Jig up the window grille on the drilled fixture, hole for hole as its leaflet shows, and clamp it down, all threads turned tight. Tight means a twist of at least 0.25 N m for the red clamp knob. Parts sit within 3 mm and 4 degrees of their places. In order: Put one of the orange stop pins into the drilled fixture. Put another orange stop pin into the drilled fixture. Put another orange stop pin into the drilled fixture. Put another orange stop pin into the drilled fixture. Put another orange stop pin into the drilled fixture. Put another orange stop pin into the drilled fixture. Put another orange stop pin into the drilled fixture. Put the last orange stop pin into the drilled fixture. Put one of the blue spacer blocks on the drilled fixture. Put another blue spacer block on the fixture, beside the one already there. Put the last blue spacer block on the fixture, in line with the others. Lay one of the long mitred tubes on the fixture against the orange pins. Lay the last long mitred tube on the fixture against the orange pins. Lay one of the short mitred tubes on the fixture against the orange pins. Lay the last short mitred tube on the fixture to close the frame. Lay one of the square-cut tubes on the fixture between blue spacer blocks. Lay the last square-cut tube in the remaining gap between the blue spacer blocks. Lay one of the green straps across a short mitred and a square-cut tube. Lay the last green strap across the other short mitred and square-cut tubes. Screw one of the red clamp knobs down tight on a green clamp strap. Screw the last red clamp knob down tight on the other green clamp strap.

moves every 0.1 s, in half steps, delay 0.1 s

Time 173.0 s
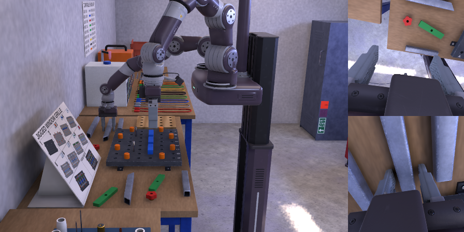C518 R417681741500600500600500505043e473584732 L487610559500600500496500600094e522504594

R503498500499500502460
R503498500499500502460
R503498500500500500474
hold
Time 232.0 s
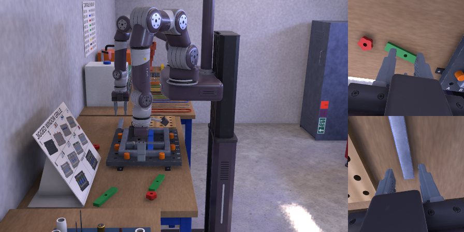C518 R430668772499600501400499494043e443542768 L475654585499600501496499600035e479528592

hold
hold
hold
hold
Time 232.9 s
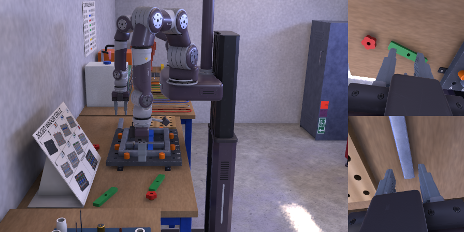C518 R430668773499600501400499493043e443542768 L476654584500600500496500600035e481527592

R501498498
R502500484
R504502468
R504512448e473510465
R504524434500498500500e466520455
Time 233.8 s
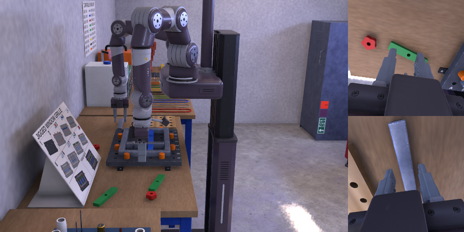C518 R431675759500600501400500493043e437548758 L476654584500600500496500600035e481528592

R502524501
R502520501
R502512501
hold
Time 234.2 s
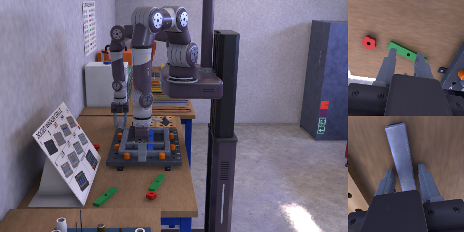C518 R431681758500600500400500493043e436555758 L476654584500600500496500600035e481527592

hold
R502498501500500500460
R502498501500500500460
R502498501500500500475
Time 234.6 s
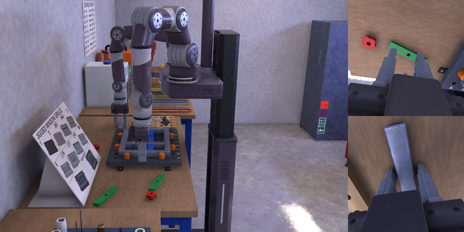C518 R431682759499600500400499493025e436555758 L476654584500600500496500600035e481527592

hold
hold
hold
R501482498
R504464495500504500500
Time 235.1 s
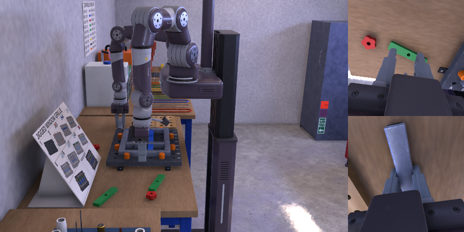C518 R431680758499600500400500493025e436554758 L476654584500600500496500600035e481527592

R511440481500514500500
R522420464500524500500
R533422442500536500500
R543438425500548500500
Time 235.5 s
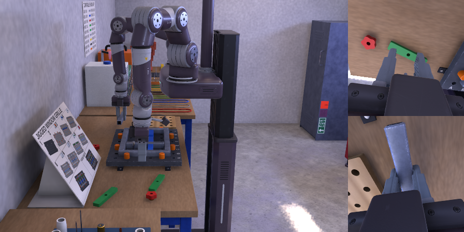C518 R434668753499600501400499506025e437543755 L476654584500600500496500600035e481527592

R549456414498554499500
R549466410498558499500
R550476408498560499500
R552482406497560500500
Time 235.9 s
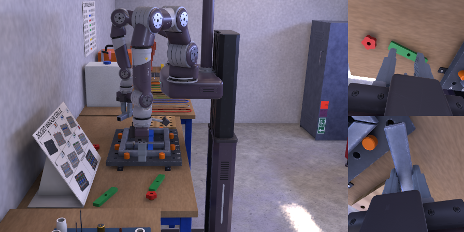C518 R444659735499600501411499545025e439533738 L476654584500600500496500600035e481527592

R556488404497562500500
R554492406497562500500
R553496405497562500500
R553496405497562500500
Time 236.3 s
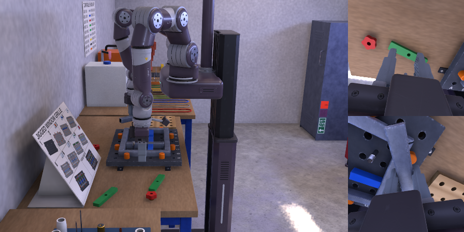C518 R456657714499600501441498580025e445531714 L476654584500600500496500600035e481527592

R553500405497562498500
R551504411497558498500
R544516423497550500500
R534526441497540500500
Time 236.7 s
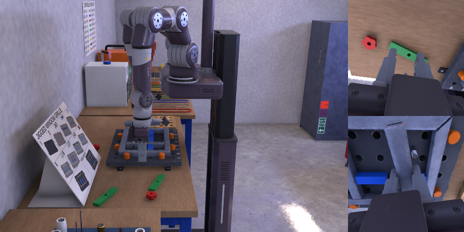C518 R468659693499600501485499599025e461533686 L476654584500600500496500600035e481527592

R521528465497524498500
R508522486497510498500
R501512498
R502504501
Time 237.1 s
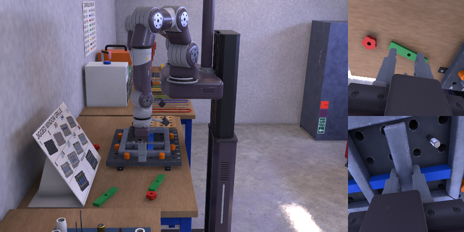C518 R470664688500600500496500600025e464537682 L476654584500600500496500600035e481527592

hold
hold
hold
R500500503
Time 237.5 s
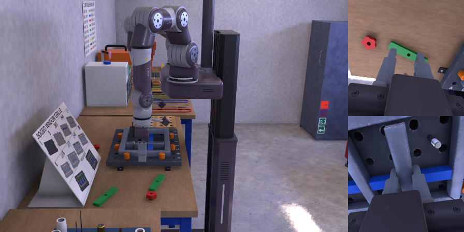C518 R471665688500600499496501600025e463538681 L476654584500600500496500600035e481527592

R498504503
R498506503
R500506503
R503508502
